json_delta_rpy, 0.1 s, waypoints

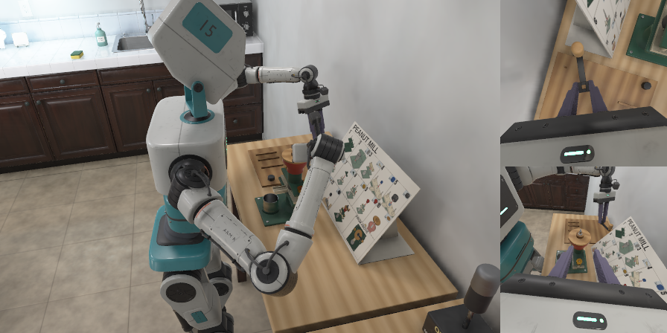R 388 -79 312, 3 82 -57, 100 -3 0, 50. L 516 316 138, 17 -26 -95, -84 -55 0, 25. Base. Camera 171 -1033 924, 4 83 -56, 100 -7 -3

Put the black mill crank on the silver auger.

{"right": {"position": {"x": 0.1, "y": -0.1, "z": -0.2}}, "left": {"position": {"x": -14.0, "y": -27.9, "z": 66.8}, "rotation": {"roll": -0.3, "pitch": -0.1, "yaw": -5.5}, "grip": 0.00}, "base": {"forward": 0.1, "left": -0.1, "turn_left": 0.0}}
